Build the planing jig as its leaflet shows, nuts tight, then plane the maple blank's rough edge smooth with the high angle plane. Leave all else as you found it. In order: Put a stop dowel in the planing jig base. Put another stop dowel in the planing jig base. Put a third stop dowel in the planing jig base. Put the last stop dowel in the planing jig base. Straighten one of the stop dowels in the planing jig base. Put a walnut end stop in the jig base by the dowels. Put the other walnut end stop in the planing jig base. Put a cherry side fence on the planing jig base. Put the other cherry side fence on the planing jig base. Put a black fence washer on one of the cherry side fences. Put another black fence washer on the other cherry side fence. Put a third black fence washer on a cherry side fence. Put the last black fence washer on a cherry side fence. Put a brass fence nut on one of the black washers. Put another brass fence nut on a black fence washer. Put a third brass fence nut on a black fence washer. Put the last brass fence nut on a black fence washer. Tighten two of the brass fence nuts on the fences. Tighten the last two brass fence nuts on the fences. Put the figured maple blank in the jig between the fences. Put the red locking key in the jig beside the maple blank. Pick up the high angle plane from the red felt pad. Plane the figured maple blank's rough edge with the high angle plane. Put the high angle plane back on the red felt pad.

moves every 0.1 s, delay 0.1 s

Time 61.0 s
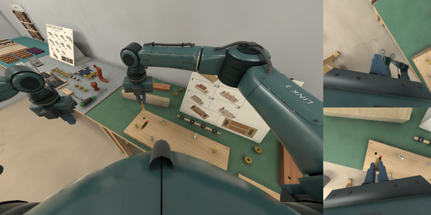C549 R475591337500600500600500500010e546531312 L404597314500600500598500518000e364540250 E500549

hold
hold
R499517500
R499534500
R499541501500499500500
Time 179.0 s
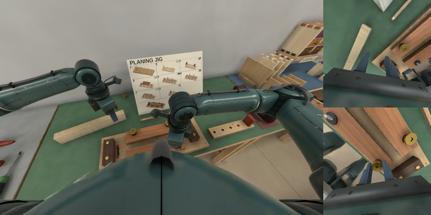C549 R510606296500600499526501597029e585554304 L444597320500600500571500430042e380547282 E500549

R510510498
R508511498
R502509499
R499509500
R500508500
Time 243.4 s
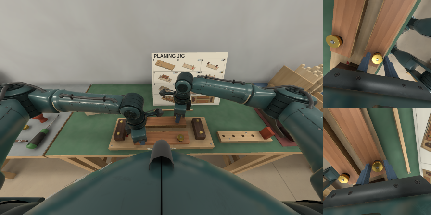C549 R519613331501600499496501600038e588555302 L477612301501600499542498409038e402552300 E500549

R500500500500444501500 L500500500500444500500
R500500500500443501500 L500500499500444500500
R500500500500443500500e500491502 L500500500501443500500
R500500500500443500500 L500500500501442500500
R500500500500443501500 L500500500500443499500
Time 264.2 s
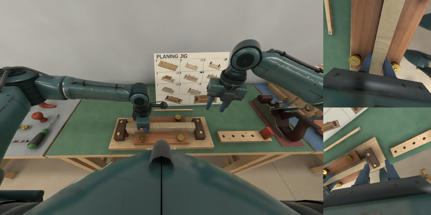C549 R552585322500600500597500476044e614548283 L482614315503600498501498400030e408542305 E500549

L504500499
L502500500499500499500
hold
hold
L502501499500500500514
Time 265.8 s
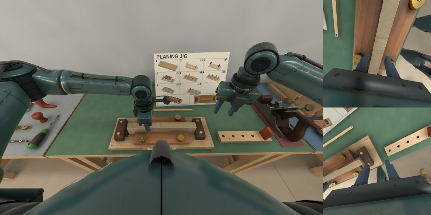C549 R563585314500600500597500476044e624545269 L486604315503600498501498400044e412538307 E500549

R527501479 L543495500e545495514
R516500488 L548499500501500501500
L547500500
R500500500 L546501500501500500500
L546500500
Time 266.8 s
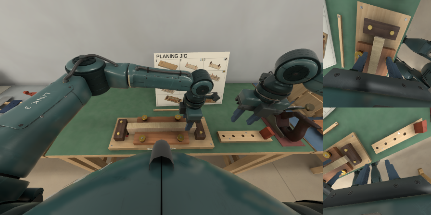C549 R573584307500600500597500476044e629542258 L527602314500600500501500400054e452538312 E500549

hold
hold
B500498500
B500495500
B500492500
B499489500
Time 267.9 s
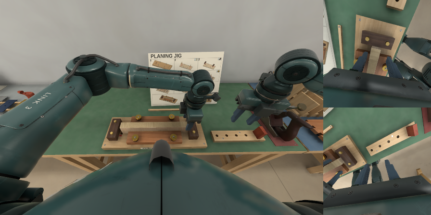C549 R573584307500600500597500476044e630542258 L527601314500600500501500400054e453538312 E500549

B498472500
B498470500
B498468500
B498465500
B497464500
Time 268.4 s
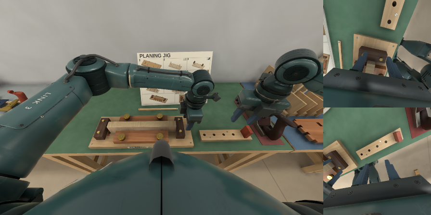C549 R573584307500600500597500476044e631542258 L527601314500600500501500400054e454538312 E500549

B497463500
B497462500
B497462500
B497461499
B497461499
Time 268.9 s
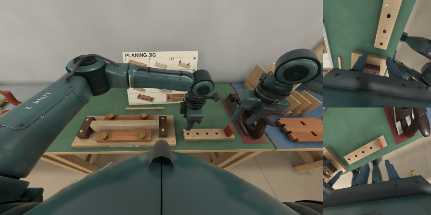C549 R573584307500600500597500476044e631542258 L527602314500600500501500400054e454538312 E500549

B498461500
B498462500
B497462500
B497463500
B497465500
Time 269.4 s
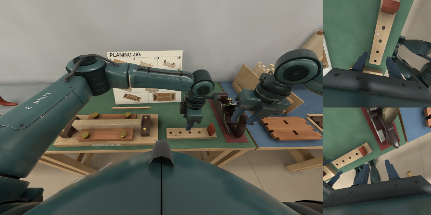C549 R573584307500600500597500476044e631542258 L527602314500600500501500400054e454538312 E500549

B498466500
B498468500
B498470500
B498473500
B498475500
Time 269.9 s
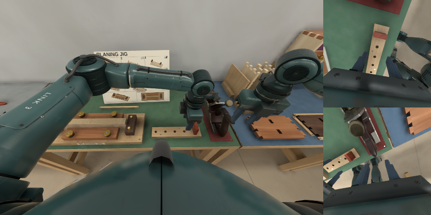C549 R572584307500600500597500476044e630542258 L527602314500600500501500400054e453538312 E500549

B498478500
B499481500
B499484500
B499487500
B499490500
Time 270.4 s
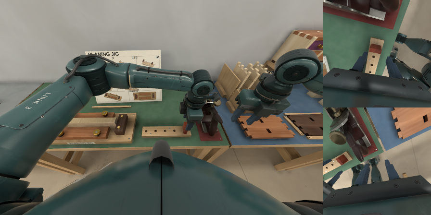C549 R573584307500600500597500476044e629542258 L527602314500600500501500400054e452538312 E500549

B500493500
hold
hold
hold
hold
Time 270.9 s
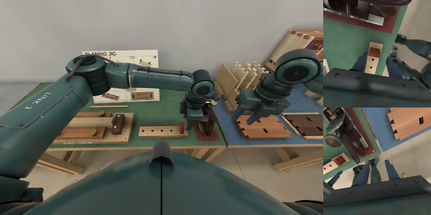C549 R573584307500600500597500476044e629542258 L527602314500600500501500400054e452538312 E500549

hold
L497511503499500499500
L495521506
L496523506499500499500
L499519502
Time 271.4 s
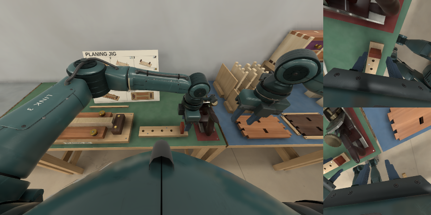C549 R573584307500600500597500476044e629542258 L526607316501600499501499400054e450542312 E500549

L500513500
L500508500
L500504500
hold
L500500500
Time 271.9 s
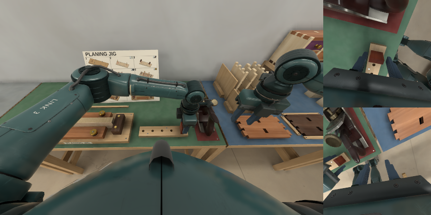C549 R573584307500600500597500476044e629542258 L525613316502600499501499400054e450545311 E500549

L500500500500500500460
L500500500500500500460
L500500500500500500460
L500500500500500500460
hold
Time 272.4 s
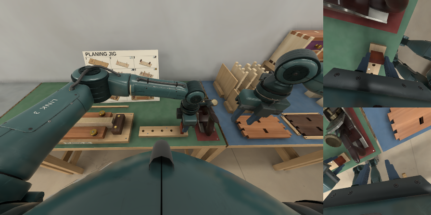C549 R573584307500600500597500476044e629542258 L525613316502600499501499400039e450545311 E500549

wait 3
L500484500
L497469500
L484468500
L468475501e469482503
L456481501499499500500
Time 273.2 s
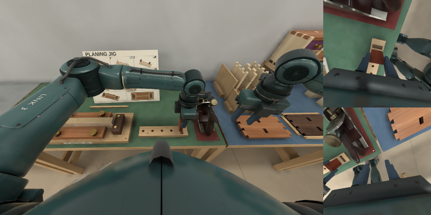C549 R572584307500600500597500476044e629542258 L518600316502600499501499400039e442538313 E500549

L450485501
L448488502
L448489502
L447490501
L448491501e450491482
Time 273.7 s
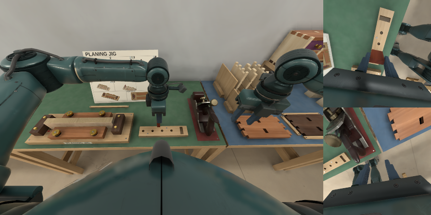C549 R573584307500600500597500476044e629542258 L491593317502600499502499400039e415534308 E500549

L447493502
L447496502
L448498501
L447499501
L446500502
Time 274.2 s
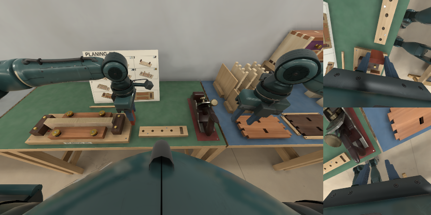C549 R573584307500600500597500476044e629542258 L462591318502600499502499400039e390533294 E500549

L446500502
L447500501
L448500501e472499462
L447500502e477497463
L447500502
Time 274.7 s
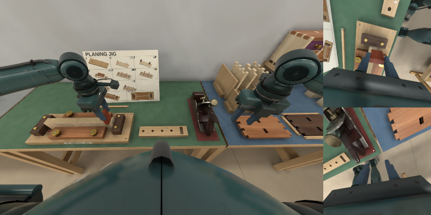C549 R573584307500600500597500476044e629542258 L433591320502600500502500400039e373533273 E500549

L447500501499500500500
L447500501
L447500501
L447500502
L447500502
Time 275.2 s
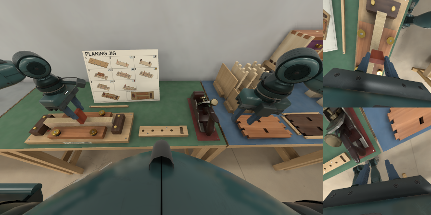C549 R572584307500600500597500476044e629542258 L404591321502600499502499400039e366535256 E500549

L448500501
L447500501
L447500502
L447500502
L449500501
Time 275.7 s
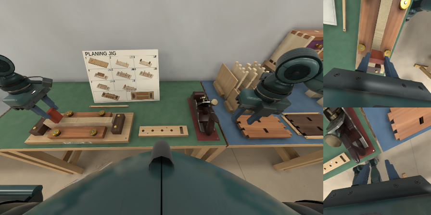C549 R573584307500600500597500476044e629542258 L375591322502600499502499400039e364536248 E500549

L455500501
L464500501
L478500501e500497502
L491500501e500497502
L498500501e500499501
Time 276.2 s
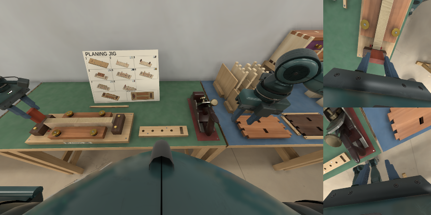C549 R573585307500600500597500476044e629542258 L359592322501600500502500400039e364536248 E500549

Le500500501
hold
L500500500
hold
L500503501
L500506503
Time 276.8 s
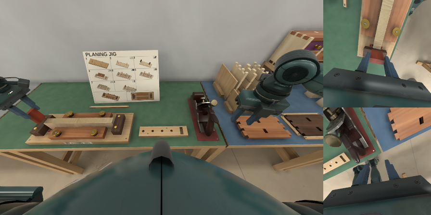C549 R573585307500600500597500476044e629542258 L358592322501600500502500400039e364536248 E500549

L500508502
L499510501
L499516500
L500523500
L501525500
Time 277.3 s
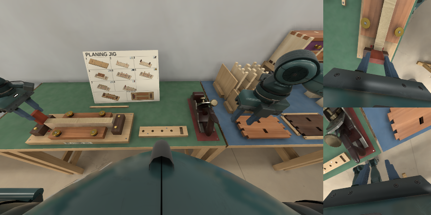C549 R573585307500600500597500476044e629542258 L358599323501600500502500400039e364537249 E500549

L501522500500501500500
L500516500
L500511500
L500508500
L500509500
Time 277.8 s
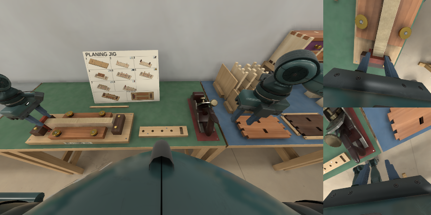C549 R573585307500600500597500476044e629542258 L358608323501600499501499400039e364538250 E500549

L500513500
L500515500500500500500
L500510500
hold
hold
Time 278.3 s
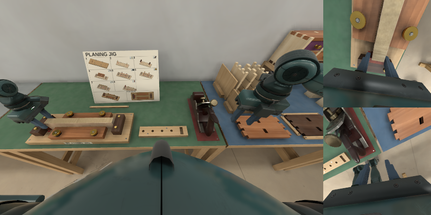C549 R572585307500600500597500476044e629542258 L358613323501600500501500400039e364539251 E500549

hold
L500501500500500500515
hold
hold
L500500500
hold
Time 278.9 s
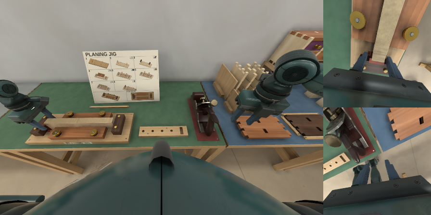C549 R573585307500600500597500476044e629542258 L358614323501600500501500400054e364539251 E500549

hold
R485501503502495501512 L501483501
R468502507504490503500 L505467503500501500500
R457502510505486504500 L518466510500505500500
R452503511506484504500 L533472518500509500532
R449503512507483504500 L543480523500512500500
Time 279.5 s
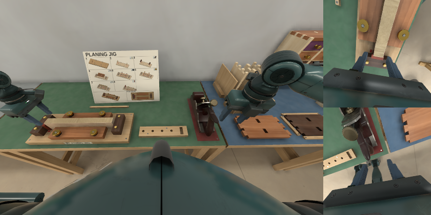C549 R558586310495600506600505493056e623547271 L364602326501600500496500400055e365538253 E500549

R449502512507484504500 L547485525500513500500
R449502512508484503500 L548488526500513500500
R449502512508484503500 L548488526500513500500
R449502512508484503500e467506532 L548488527500514500500e515487534
R449502512509484502500 L548488527500514500500
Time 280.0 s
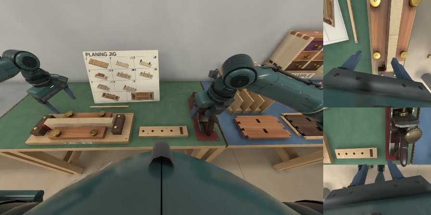C549 R530587317486598516597510524056e606553291 L390594340501600500472500404086e371536269 E500549

R449502511509484502500 L547486526500513500500
R448502511509484502500 L549488525500513500500
R450502512510484501500 L547488525501513500500
R450502511510484501500 L548488526501513500500
R455502510509487501500 L547488526500513500500e533491534
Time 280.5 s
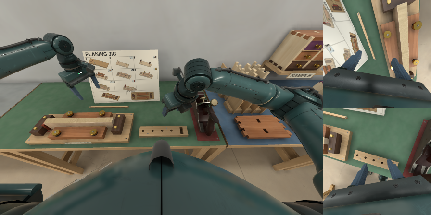C549 R502588323478593528584505553056e585555304 L416587354500600500448500414086e384532288 E500549

R464502509507489501500 L548488526500513500500
R479501505504494500500 L549487526501513500500
R494500502502498500500 L547488525500513500500
L543489523500512500500
L536491519501510500500
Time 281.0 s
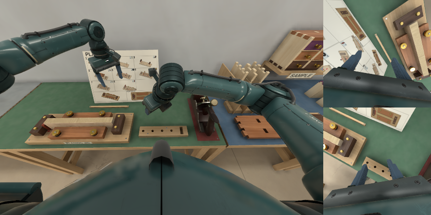C549 R489588326473591533576499565056e577555307 L442580367500600499429500430086e406529304 E500549

L521494511501506500500
hold
hold
hold
hold
